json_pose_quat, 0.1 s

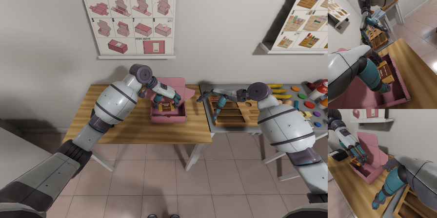R 596 -242 135, -24 52 -82, 91 42 0, 119, tips 21 -14 151, 30 127 154, 6 129 155. L 620 -13 127, 4 0 -100, -8 100 0, 88, tips 21 -5 153, 30 -113 155, 5 -114 154. Base. Head 0 52. Camera 133 0 718, 62 0 -79, 0 -100 0
{"right": {"position": [0.596, -0.242, 0.135], "rotation": [0.253, -0.514, -0.803, -0.163], "gripper": 0.119, "thumb": [0.021, -0.014, 0.151], "index": [0.030, 0.127, 0.154], "middle": [0.006, 0.129, 0.155]}, "left": {"position": [0.620, -0.013, 0.127], "rotation": [0.020, -0.041, 0.999, 0.001], "gripper": 0.088, "thumb": [0.021, -0.005, 0.153], "index": [0.030, -0.113, 0.155], "middle": [0.005, -0.114, 0.154]}, "base": [0.000, 0.000, 0.000], "head": [0.000, 0.907]}

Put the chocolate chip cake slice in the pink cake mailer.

{"right": {"rotation": [0.253, -0.514, -0.803, -0.164], "thumb": [0.021, -0.014, 0.152], "index": [0.030, 0.130, 0.154], "middle": [0.006, 0.130, 0.155]}, "left": {"position": [0.625, -0.024, 0.123], "rotation": [0.022, -0.043, 0.999, -0.001], "gripper": 0.073, "thumb": [0.022, -0.020, 0.154], "index": [0.030, -0.105, 0.155], "middle": [0.005, -0.109, 0.154]}, "head": [-0.002, 0.908]}
